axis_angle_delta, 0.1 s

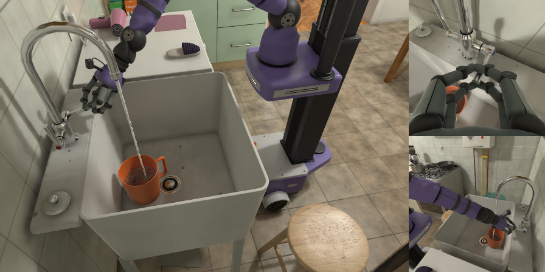R 755 227 370, 66 40 -63, 53 -85 1, 0, tips 18 -9 142, 18 1 141, -18 5 142, -18 -5 142. Camera 513 942 923, -11 -69 -72, -98 18 -2

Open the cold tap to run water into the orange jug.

position: 0.2 -0.3 0.1; rotation: 0.17 -0.31 -0.94 0.1; thumb: 0.0 2.1 -1.3; index: 0.0 -2.8 -2.2; middle: 0.0 -3.2 -2.7; ring: 0.0 3.2 -2.6
